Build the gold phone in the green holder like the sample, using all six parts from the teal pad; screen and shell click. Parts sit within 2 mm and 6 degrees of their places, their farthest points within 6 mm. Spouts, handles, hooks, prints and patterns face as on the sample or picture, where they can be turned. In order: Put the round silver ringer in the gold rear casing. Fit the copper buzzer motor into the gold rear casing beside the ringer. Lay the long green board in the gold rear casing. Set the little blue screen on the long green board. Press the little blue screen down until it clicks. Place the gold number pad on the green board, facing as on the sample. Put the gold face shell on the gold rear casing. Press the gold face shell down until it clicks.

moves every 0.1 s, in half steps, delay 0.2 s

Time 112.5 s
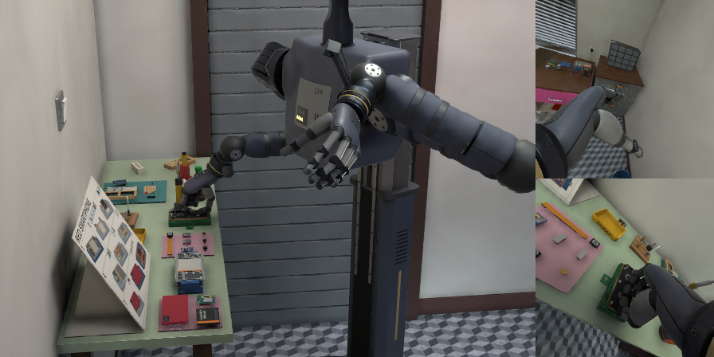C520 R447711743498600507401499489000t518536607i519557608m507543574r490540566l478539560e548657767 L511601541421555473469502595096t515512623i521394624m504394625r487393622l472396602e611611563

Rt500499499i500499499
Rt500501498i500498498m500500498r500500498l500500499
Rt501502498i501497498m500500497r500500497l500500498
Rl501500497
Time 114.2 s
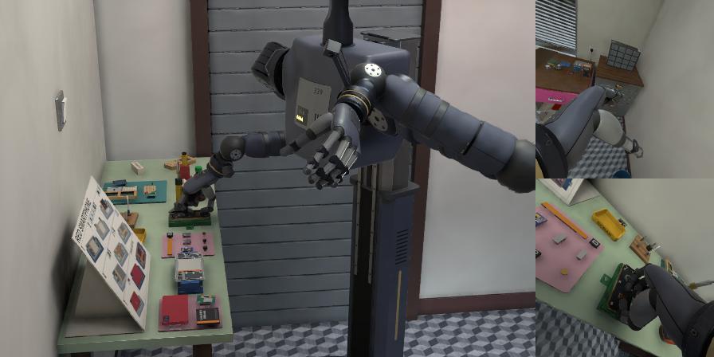C520 R447711743498600507401499489008t517530606i518562608m507543572r490540564l478539558e548657767 L511601541421555473469502595096t515512623i521394624m504394625r487393622l472396602e611611563

hold
Rm499500501
hold
Rt500505500i500494499l501500501
hold
Ri501495500
Ri501495500
Ri501495500
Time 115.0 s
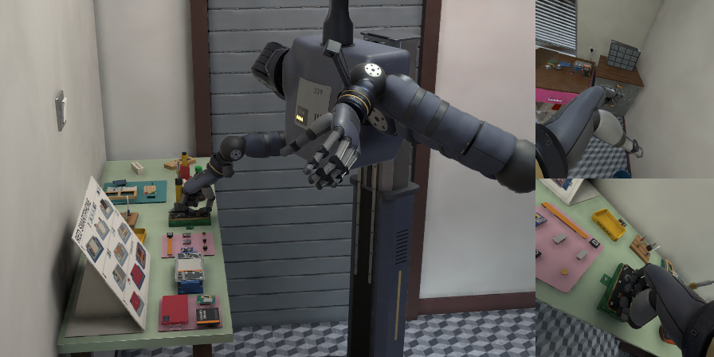C520 R447711743498600507401499489000t518535606i518558608m506543574r490540566l479539560e548657767 L511601541421555473469502595096t515512623i521394624m504394625r487393622l472396602e611611563

Rt500501500i500495500
Rt500502500i500496500
Rt500499499i500499499
Rt500501499i500498498m500501498r500500498l500500498
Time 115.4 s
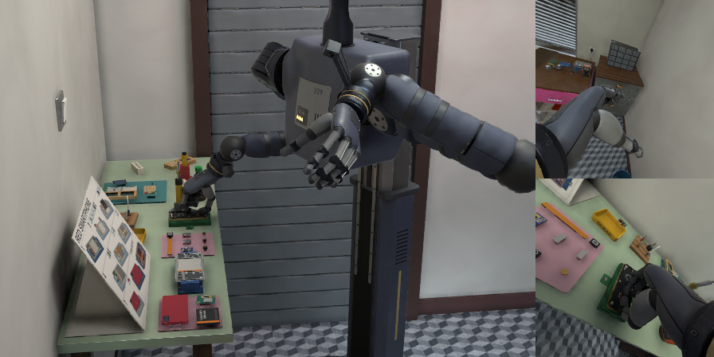C520 R447711743498600507401499489000t517536607i519554608m506543574r490540566l479539560e548657767 L511601541421555473469502595096t515512623i521394624m504394625r487393622l472396602e611611563

Rt500502498i500497498m500500497r500500497
Rt500503499l500500497
Rm500500497r500501498
Rr500501498l500500498
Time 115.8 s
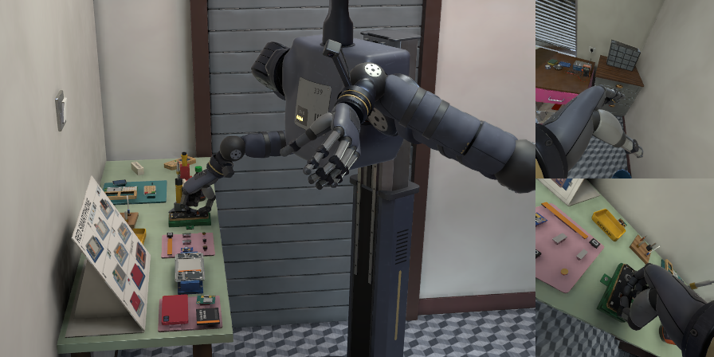C520 R447711743498600507401499489000t517536606i519553608m506543572r490540564l479539558e548657767 L511601541421555473469502595096t515512623i521394624m504394625r487393622l472396602e611611563

hold
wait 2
Re497494510
R502500498e495490518
Re495492516
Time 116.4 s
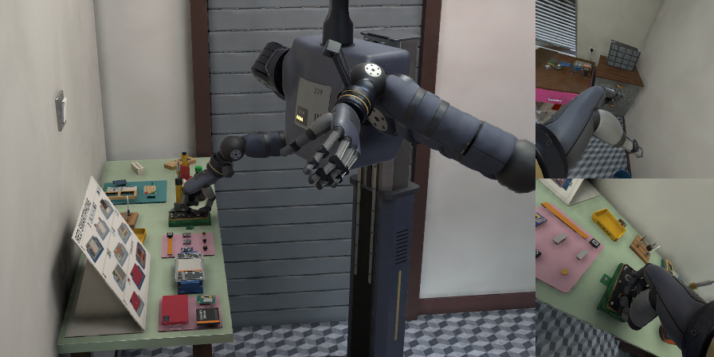C520 R447711743498600507401499489000t517536606i519553608m506544570r490541562l479540556e548657767 L511601541421555473469502595096t515512623i521394624m504394625r487393622l472396602e611611563

hold
hold
Rt500502499i500498499
Rt500501500i500499500
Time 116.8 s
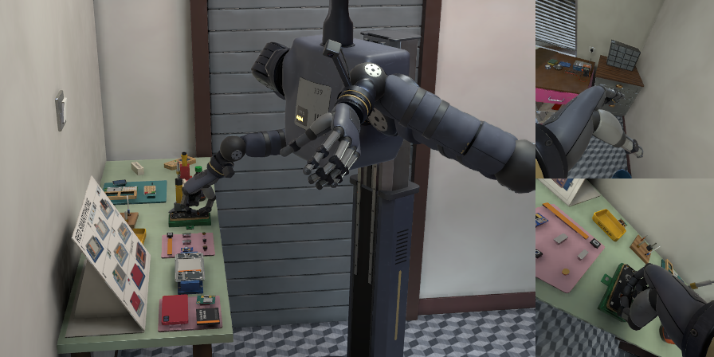C520 R447711743498600507401499489000t517536606i519553608m506544570r490541562l479540556e548656770 L511601542421555473469502595096t515512623i521394624m504394625r487393622l472396602e611611563

Rt500499500i500501500
Rt500498500i500502500
Rt500496501i499504500
Rt500494500i499509500m500500502r500500502l500500501
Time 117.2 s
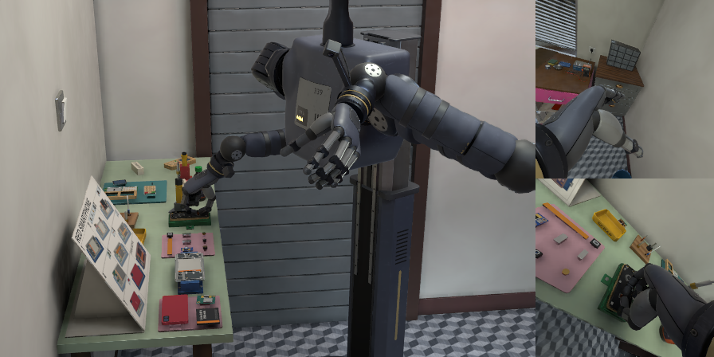C520 R447711743498600507401499489000t517536607i519553608m506544570r490541562l479540556e548656770 L511601541421555473469502595096t515512623i521394624m504394625r487393622l472396602e611611563

Rt500497500l500500502
Rm500500502r500499503
Rm500500502r500500502l500500502
Rm500500502r500500502
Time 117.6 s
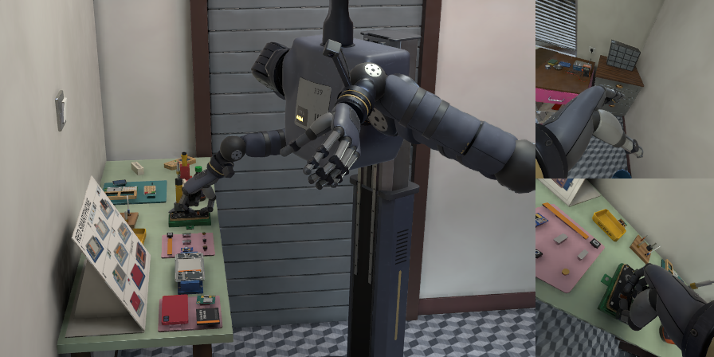C520 R447711743498600507401499489007t517531607i518561608m506543571r490541563l478540557e548656769 L511601541421555473469502595096t515512623i521394624m504394625r487393622l472396602e611611563

Rm500500502
Rl501500501
hold
Rt500504500i500495500
Rt500505500i500494500
hold
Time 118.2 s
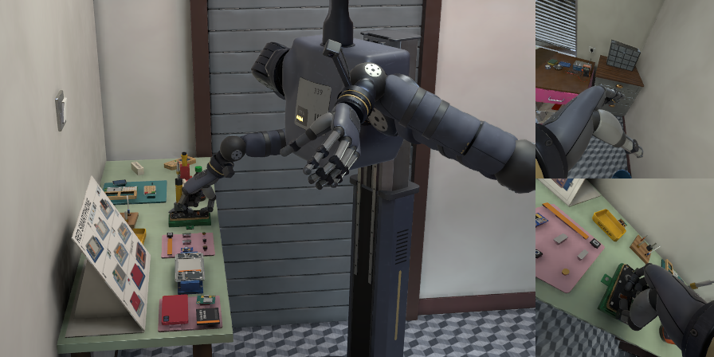C520 R447711743498600507401499489007t517531607i518563608m506543574r490541566l479539559e548656769 L511601541421555473469502595096t515512623i521394624m504394625r487393622l472396602e611611563

Ri501494499
Ri501494500
Rt501501500i501494500
Rt500502500i500496500
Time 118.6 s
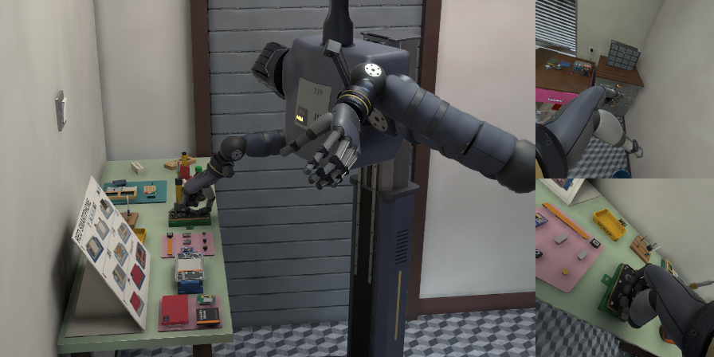C520 R447711743498600507401499489000t517536607i519556608m506543574r490541566l479539559e548656769 L511601541421555473469502595096t515512623i521394624m504394625r487393622l472396602e611611563

Rt500499499i500499499
Rt500501498i500498498m500500499r500500499l500500499
Rt501502498i501496497m500500497r500500497l500500498
Ri501497499
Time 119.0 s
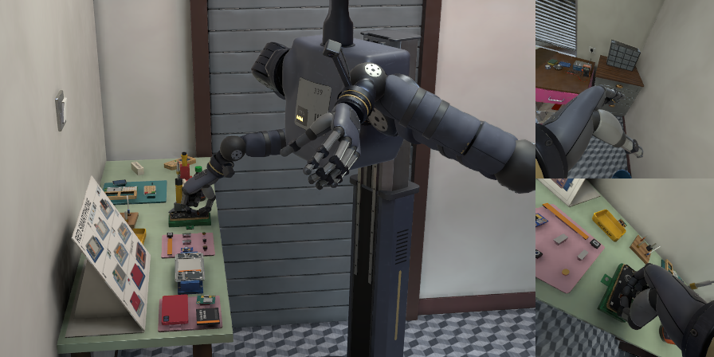C520 R447711743498600507401499489000t517536607i519553609m506543574r490541566l479539559e548656770 L511601541421555473469502595096t515512623i521394624m504394625r487393622l472396602e611611563

Rm500500497r500500497l500500498
hold
Rt500503499l500500499
R500500498
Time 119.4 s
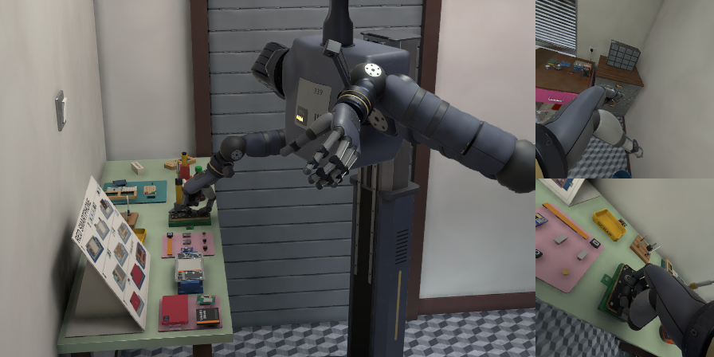C520 R447711743498600507401499489000t517535606i519552608m506543571r490541563l479540557e548656769 L511601541421555473469502595096t515512623i521394624m504394625r487393622l472396602e611611563

hold
R500500498
hold
hold
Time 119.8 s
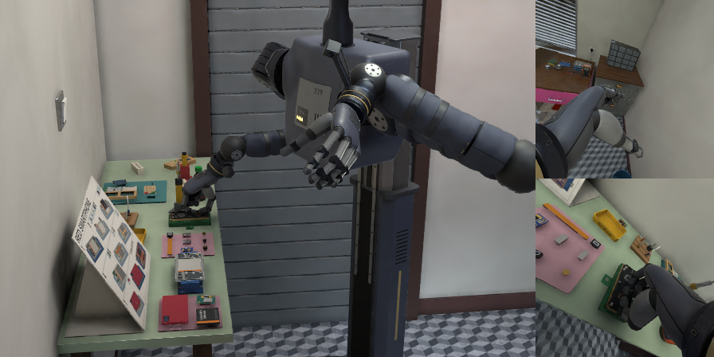C520 R447711742498600507401499489000t517535606i520552609m506543570r491541562l479540556e548656769 L511601541421555473469502595096t515512623i521394624m504394625r487393622l472396602e611611563

hold
Rt500501499i500499499
Rt500499500i500499500
Rt500498500i500502500
Rt500497500i500503500
Rt500495500i499509500m500500501r500500501l500500501
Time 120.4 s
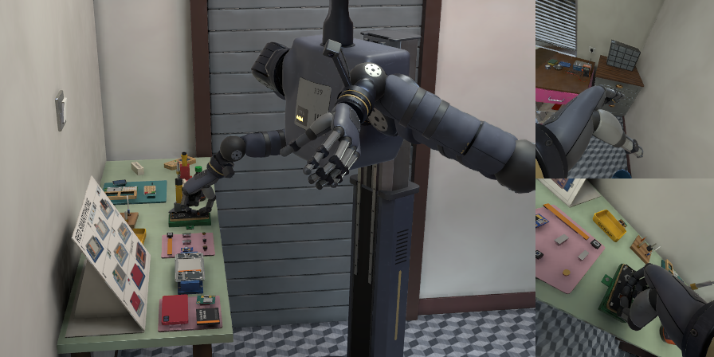C520 R447711742498600507401499489000t517535606i519552609m506543570r491541562l479540556e548656769 L511601541421555473469502595096t515512623i521394624m504394625r487393622l472396602e611611563

Ri499509500m500500502r500500502l500500502
Rt500499500m500500503
Ri499503499m500500503r500500502l500500502
Rr500500502
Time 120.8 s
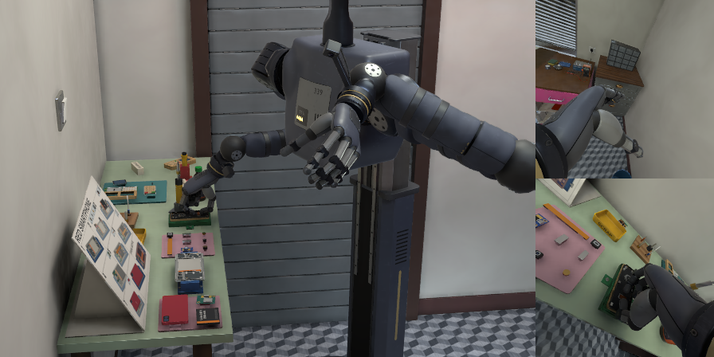C520 R447711742498600507401499489006t517530606i519560609m506543571r491540563l479540557e548656769 L511601541421555473469502595096t515512623i521394624m504394625r487393622l472396602e611611563

hold
Rm500500501
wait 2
R500492500
R500484500
R500474502
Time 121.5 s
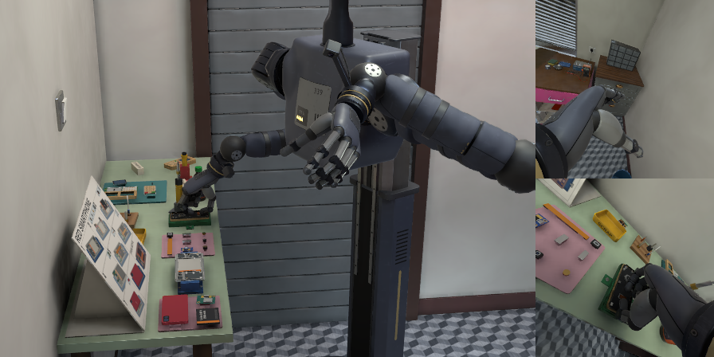C520 R447711742498600507401499489007t517531606i518563608m506543574r491540565l478539559e548656769 L511601541421555473469502595096t515512623i521394624m504394625r487393622l472396602e611611563

R500466504
R498468504
R498474504
R500484502
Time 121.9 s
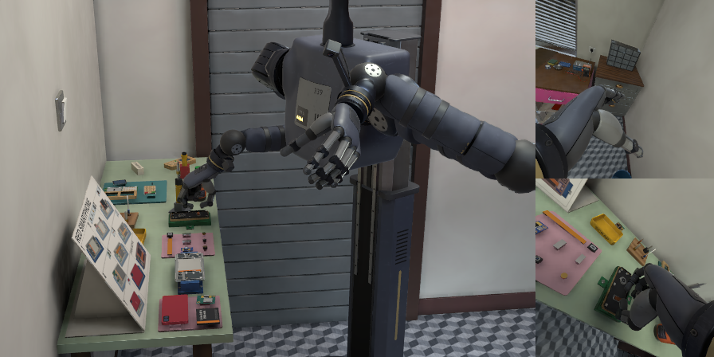C520 R447706743498600507401498489007t517531606i518563608m506543574r491540565l478539559e547655771 L511601541421555473469502595096t515512623i521394624m504394625r487393622l472396602e611611563

hold
hold
hold
R511518513492500501500t500505500i500495500
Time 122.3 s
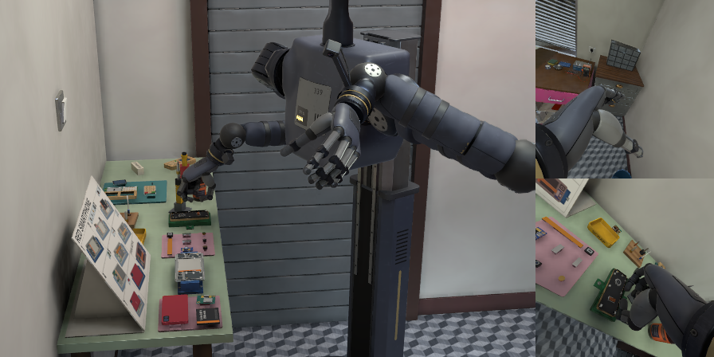C520 R447702743498600507401499489007t517531606i518563608m506543574r491540565l478539559e547654773 L511601541421555473469502595096t515512623i521394624m504394625r487393622l472396602e611611563

R522534522486500499500
R518534521490500499500
R505528510496500500500i500497500
R500520502t500501500
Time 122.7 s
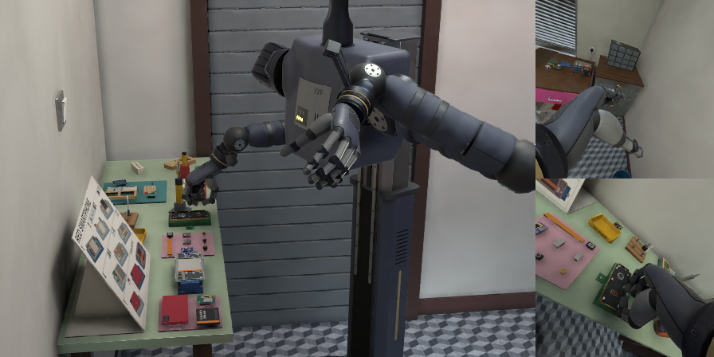C520 R450707746499600501401499489001t517535606i518559608m506543574r491540565l478539559e550650774 L511601541421555473469502595096t515512623i521394624m504394625r487393622l472396602e610611563

R500512500t500501500
R500506500t500499499i500498499m500500499
R500504498t500501500i500499500m500501500
Rt500500499i500498499m500500499
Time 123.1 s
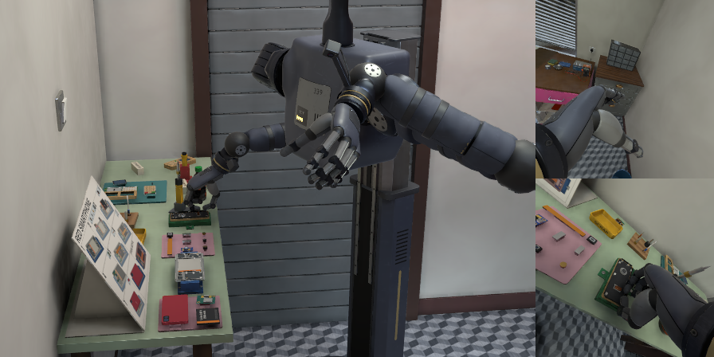C520 R450711746498600500401498489000t517537606i518557608m506543574r491540565l478539559e551650774 L511601541421555473469502595096t515512623i521394624m504394625r487393622l472396602e611611563

Rt500501500i500500501m500500501
hold
Rt500500501i500501500
hold
R500500498
R502500494
R501500492
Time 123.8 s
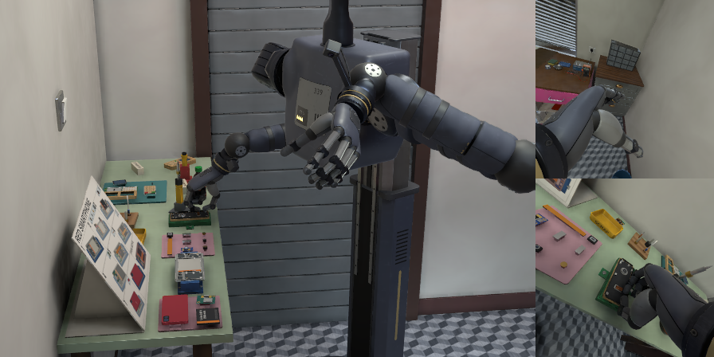C520 R450711746498600500401498489000t517537606i519557608m506543574r491540565l478539559e551650773 L511601541421555473469502595096t515512623i521394624m504394625r487393622l472396602e611611563

R501500492
hold
hold
hold
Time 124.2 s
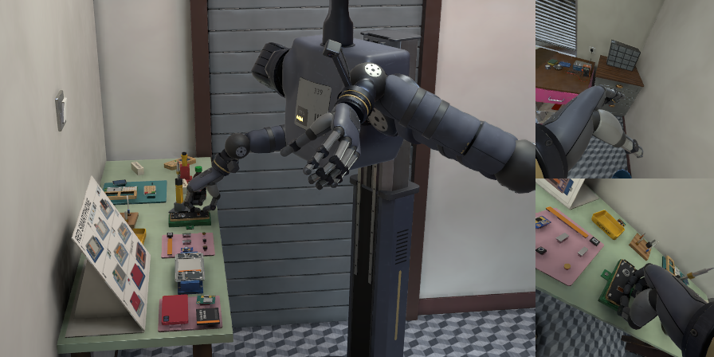C520 R451711745498600500401498489000t517537607i519557608m506543574r491540565l478539559e551651772 L511601541421555473469502595096t515512623i521394624m504394625r487393622l472396602e611611563

R500492500
R498482500
R494474498
R488470495502500500500e485500513
R485470493508500499500
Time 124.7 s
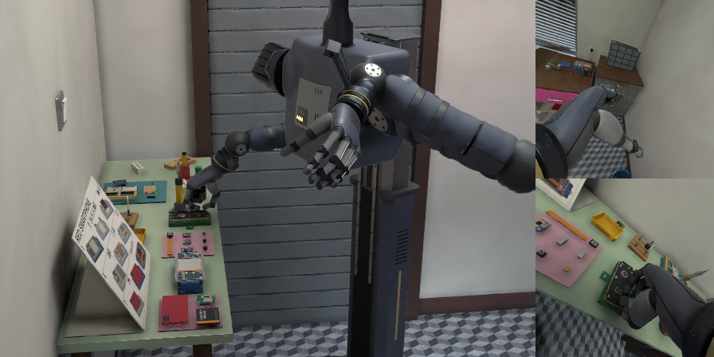C520 R450709744498600500401498489000t517537607i519557608m506543574r491540565l478539559e551651773 L511601541421555473469502595096t515512623i521394624m504394625r487393622l472396602e611611563

R485474493514500501500
R490484495510500501500
hold
hold
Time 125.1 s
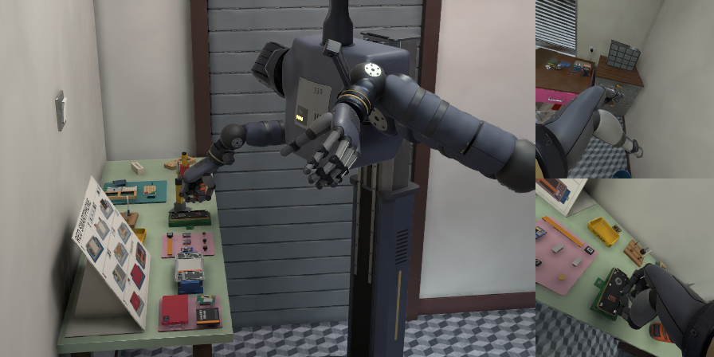C520 R447702743497600507401498489000t517537607i519557608m506543574r491540565l478539559e547653773 L511601542421555473469502595096t515512623i521394624m504394625r487393622l472396602e611611563

hold
R488486495499500510500t500492501i499509500
R475472490496502522500t499484500i498517500
R469466486492502531500t499483500i498517500
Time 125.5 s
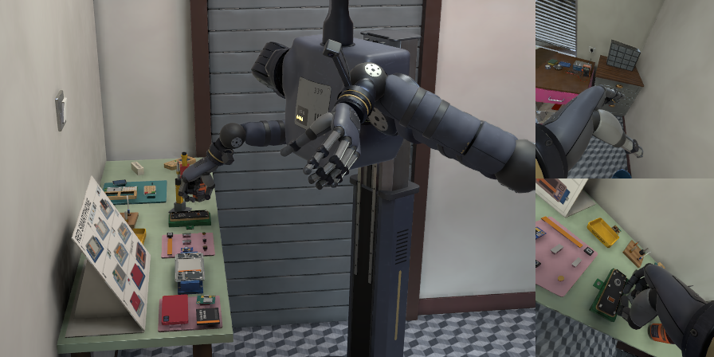C520 R447702743498600507401498489000t517537607i519557608m506543574r491540565l478539559e547653773 L511601541421555473469502595096t515512623i521394624m504394625r487393622l472396602e611611563

R467464486489502535500t499490499
R461460489487502535500t499495500
R453456492483502535500
R439452495480502534500t500498500
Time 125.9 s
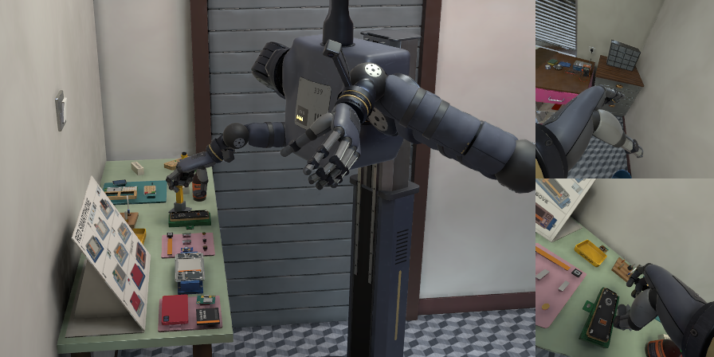C520 R439694740474596500404474492024t516520606i517575608m506543574r491540565l478539559e551655768 L511601541421555473469502595096t515512623i521394624m504394625r487393622l472396602e611611563

R428448503478504530500
R422450524479504520500
R419458544483506511500
R425474568486508501500
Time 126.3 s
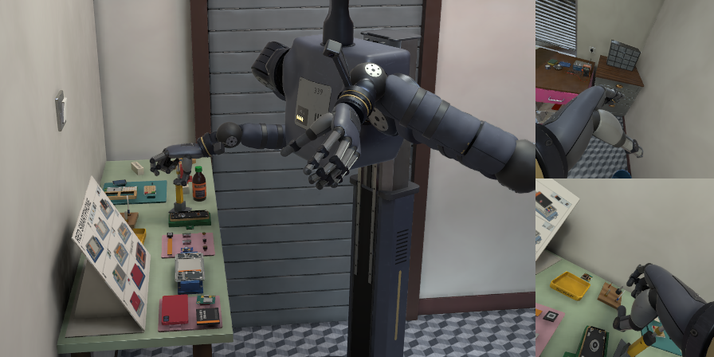C520 R426684739454588489412453498026t516518607i517575608m506543574r491540565l478539559e547659766 L511601541421555473469502595096t515512623i521394624m504394625r487393622l472396602e611611563

R432490583489508489500
R441502591490510479500
R447510594488512473500
R455516590488516471500
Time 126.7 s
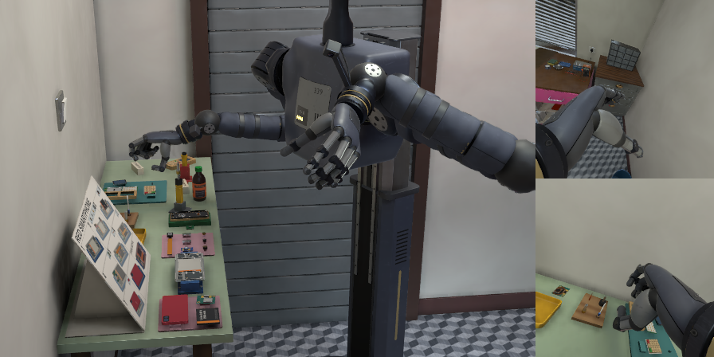C520 R409678752453586481412453508026t516518606i517575608m506543574r491540565l478539559e531658779 L511601541421555473469502595096t515512623i521394624m504394625r487393622l472396602e611611563

R460522581490518471500
R463530573490520471500
R467534569490524473500e443484520
R472536560492528477500e449492510
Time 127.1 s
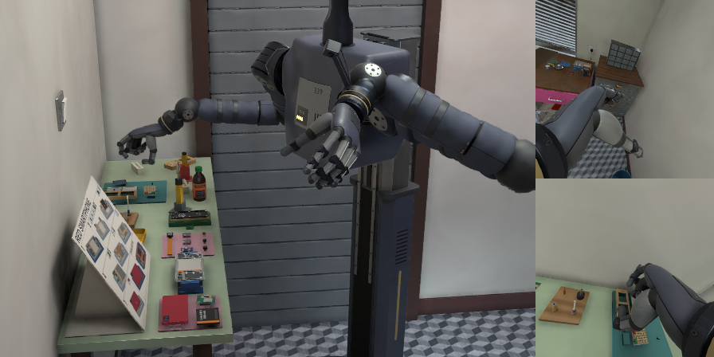C520 R399682771470593477406474521026t516518606i516575608m506543574r491540565l478539559e516649792 L511601542421555473469502595096t515512623i521394624m504394625r487393622l472396602e611611563

R476540554494530478500
R477540546497532482500
R481540540497536484500
R484538533499536488500
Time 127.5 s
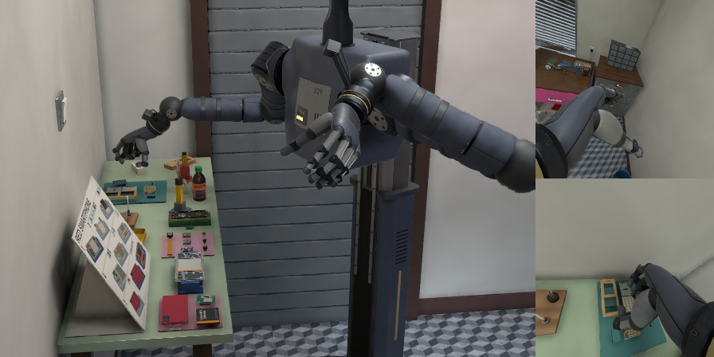C520 R393691786484596475410496544026t516518606i516575608m506543574r491540565l478539559e504647794 L511601541421555473469502595096t515512623i521394624m504394625r487393622l472396602e611611563

R488536527501536492500
R492530521502538494500
R493528517502538496500
R495524512504538498500
